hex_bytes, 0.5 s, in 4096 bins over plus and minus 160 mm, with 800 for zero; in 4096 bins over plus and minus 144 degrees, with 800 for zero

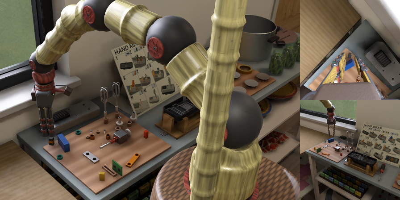R -328 952 1239, 0 100 0, -3 0 100, 32. Base. Camera 1038, 2 55 84, 100 -5 0

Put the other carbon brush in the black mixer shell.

7F281480D800800800C1E800800800
